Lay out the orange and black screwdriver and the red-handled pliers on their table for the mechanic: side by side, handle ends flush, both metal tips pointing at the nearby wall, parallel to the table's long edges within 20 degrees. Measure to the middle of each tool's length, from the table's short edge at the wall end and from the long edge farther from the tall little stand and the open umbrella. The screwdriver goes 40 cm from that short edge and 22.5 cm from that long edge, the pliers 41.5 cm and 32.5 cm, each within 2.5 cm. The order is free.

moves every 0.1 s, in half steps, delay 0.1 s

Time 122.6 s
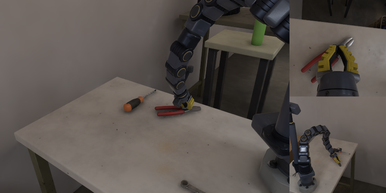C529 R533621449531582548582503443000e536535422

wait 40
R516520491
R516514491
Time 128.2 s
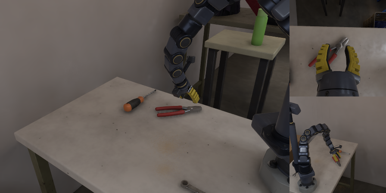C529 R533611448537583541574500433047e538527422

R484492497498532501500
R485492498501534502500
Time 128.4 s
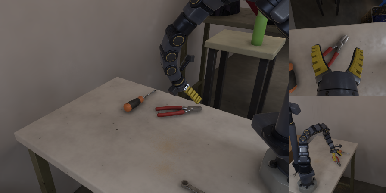C529 R531610448541584536566499425073e535527420

R484492497501534502500
R482494497499534503500e465500494
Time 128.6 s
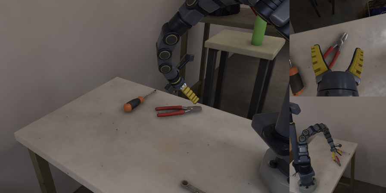C529 R530609448545584530556500417073e532527419

R483496499499534503500e465502501
R485498498499534503500e470510499
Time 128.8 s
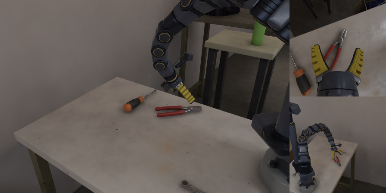C529 R528609448547585524545500411073e528527418

R483498499501534502500e474512496
R484500497501530502500e477512499
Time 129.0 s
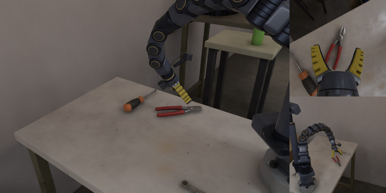C529 R526608447549586517533500406073e525528418

R487500500501526502500e482512502
R489500499499522503500
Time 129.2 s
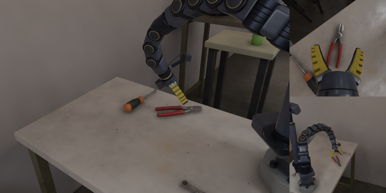C529 R524608447550586512522500403073e523530418

R492500500501516502500
R496502499
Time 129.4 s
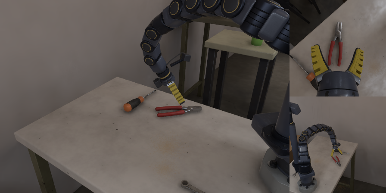C529 R523608447550587508515500401073e521531418

R499502498499502498500
hold
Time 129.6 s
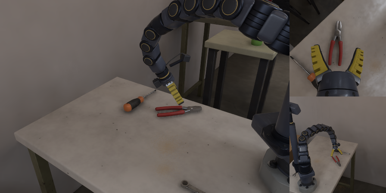C529 R523609447550586507513500401073e520531418

hold
R501512504
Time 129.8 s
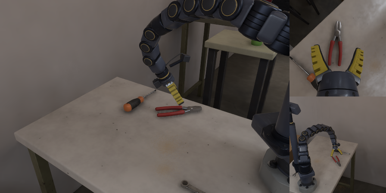C529 R523609447550586506513500401073e520532418

R501528504
R501542504
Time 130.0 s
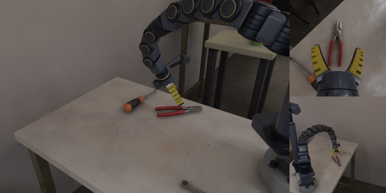C529 R523611447550586506513500401073e520533418

R501548504
R501544504
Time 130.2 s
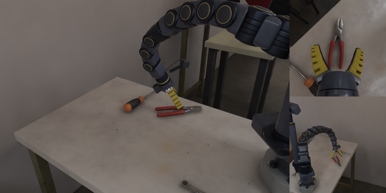C529 R523615448551586506513500401073e519536418

R500534500501500502500
R499524498
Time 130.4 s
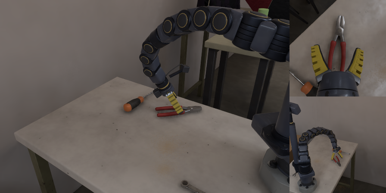C529 R523620448550586506513500401073e517541418

R499516498
R500510500
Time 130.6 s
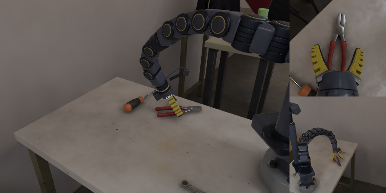C529 R523622448550586506513500401073e517543418

R500506500
hold
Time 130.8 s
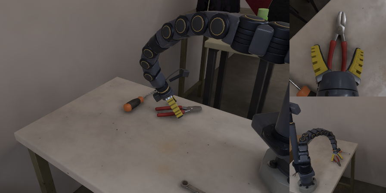C529 R523623448550586507513500401073e517544418

hold
R502500499500500500460
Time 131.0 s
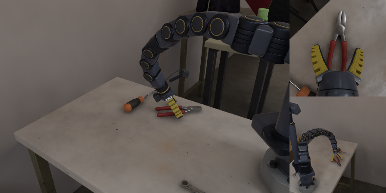C529 R523623448550586507513500401073e517544418

R502500499500500500460
R500500500500500500460
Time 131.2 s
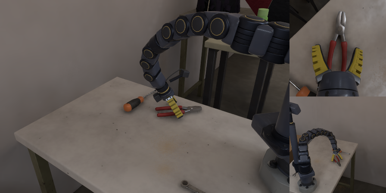C529 R523623448550586506513500401063e517544418

R498500501500500500460
R499502498500500500490
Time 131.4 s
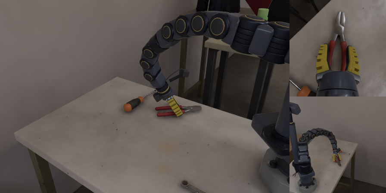C529 R523623448550586507513500401044e517544418

R499502498500500500490
R499500498500500500490
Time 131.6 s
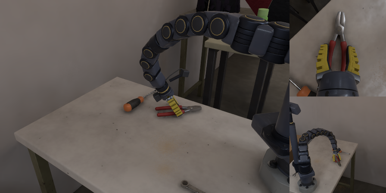C529 R523623448550586507513500401044e517544418

R499494498500500500490
R500484500
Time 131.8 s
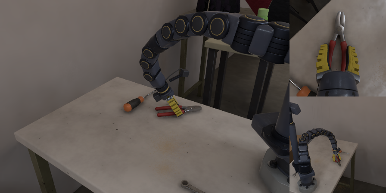C529 R523623448550586507513500401044e517544418

R500470500
R500458500
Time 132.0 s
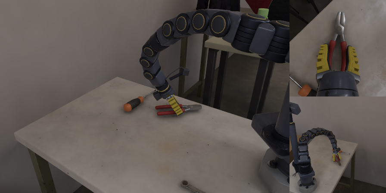C529 R523621448550586507513500401044e517543418

R500456500
R499460503
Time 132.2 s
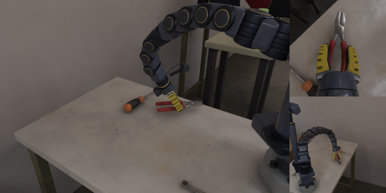C529 R523616448550586507513500401044e518539418

R499476503
hold
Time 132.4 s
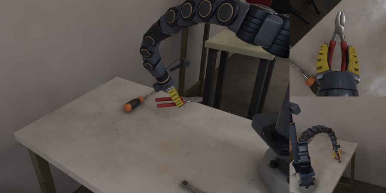C529 R523612448550586507513500401044e519535418

hold
hold
R499498496500494500500
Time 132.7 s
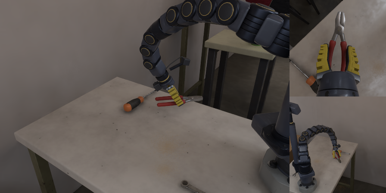C529 R523612448550586507513500401044e519535418

R498496494498486501500
R497494490498476501500
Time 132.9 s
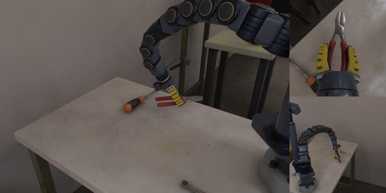C529 R523612448550586508514500401044e519534418

R496492489500472500500
R496490487500468500500
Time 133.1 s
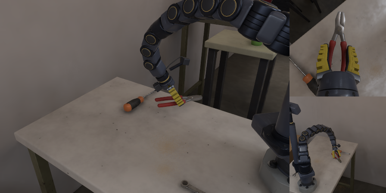C529 R523612447549586511523500403044e520533417

R498490486500464500500
R495490485499462503500
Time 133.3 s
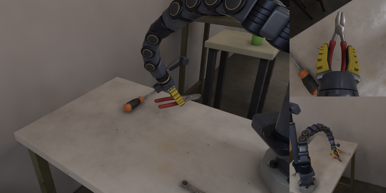C529 R523611445548586517534500406044e521530416

R497492484498462501500
R496492487500462500500
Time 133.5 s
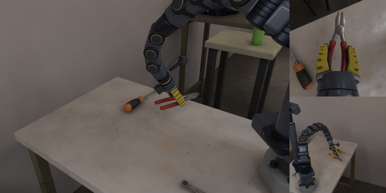C529 R522610443544586524547500412044e523527416

R496492487500462500500
R497494484500462500500
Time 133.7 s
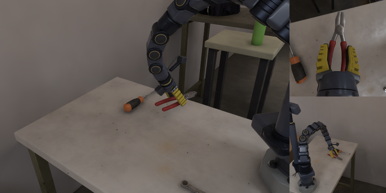C529 R521609442540586530559500420044e524525415

R496492487501464502500
R496494487498464501500
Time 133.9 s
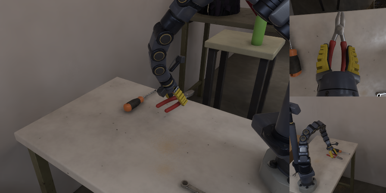C529 R521608440536586536570500429044e525523414

R498494486498464501500
R495496485500462500500
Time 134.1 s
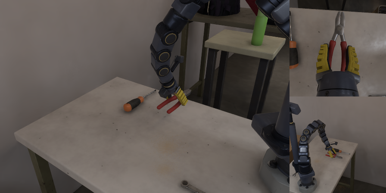C529 R521608438531586540579500439044e526521413

R497496484500462500500
R496496487500462500500
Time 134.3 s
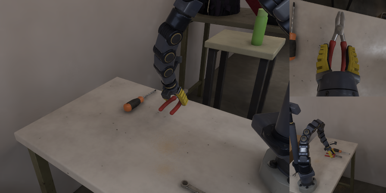C529 R520607437525586544587500451044e527520411

R495496485498464501500
R496496487500464500500
